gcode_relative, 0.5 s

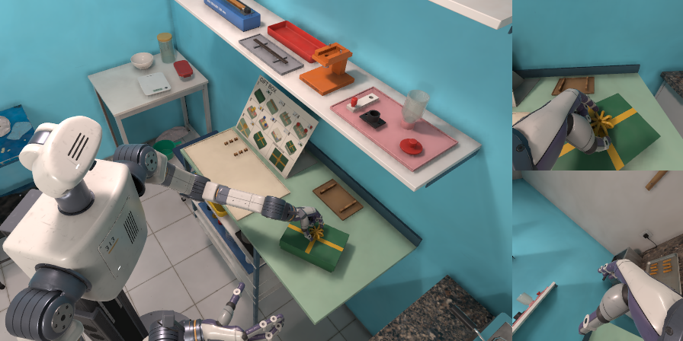R 500 -82 428, 50 86 3, 86 -50 8, 96, tips 15 -12 123, 21 106 124, 4 106 125, -13 107 122, -28 104 102. L 622 359 104, 50 -23 -83, -45 -89 -2, 36, tips 15 -12 125, 15 -82 126, 6 -44 72, -10 -40 64, -22 -40 57. Camera 562 -422 1248, -14 66 -74, 98 22 1

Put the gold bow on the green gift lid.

T2 G91 G1 X-0.8 Y0.1 Z-12.2 A0.0 B0.0 C0.5 S32.9
